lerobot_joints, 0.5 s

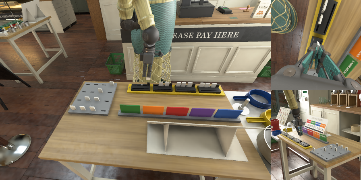R joints 154 2 18 125 -32 -31 140, 595 -112 924, 9 -9 -99, 99 -12 10, 5. Torso joints 544. Base. Camera 1239 -171 1408, -72 -2 -69, 2 100 -6
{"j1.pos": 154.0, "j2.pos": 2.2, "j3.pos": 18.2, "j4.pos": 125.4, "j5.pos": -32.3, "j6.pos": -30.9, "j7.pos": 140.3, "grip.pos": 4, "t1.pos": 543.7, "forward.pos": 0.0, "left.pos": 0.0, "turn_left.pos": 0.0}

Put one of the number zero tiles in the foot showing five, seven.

{"j1.pos": 150.4, "j2.pos": -4.5, "j3.pos": 20.2, "j4.pos": 124.9, "j5.pos": -31.3, "j6.pos": -25.1, "j7.pos": 145.1, "grip.pos": 0, "t1.pos": 544.4, "forward.pos": 0.0, "left.pos": 0.0, "turn_left.pos": 0.0}
